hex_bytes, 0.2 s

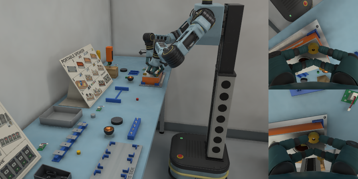R 133 534 1723, 13 99 -5, 35 0 94, 19, tips 19 -17 108, 19 19 109, -19 6 107, -19 -6 107. L 131 534 1512, -10 99 10, -68 0 -73, 19, tips 19 18 108, 19 -17 108, -19 -5 107, -19 6 108. Base. Camera 597, 0 39 92, 100 1 0

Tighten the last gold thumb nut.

8028607E37597FE343C6F8007C67F78008488018008458048007D180481B7927FD8C0805D3AF62800800800800800800800800800800800800800800800
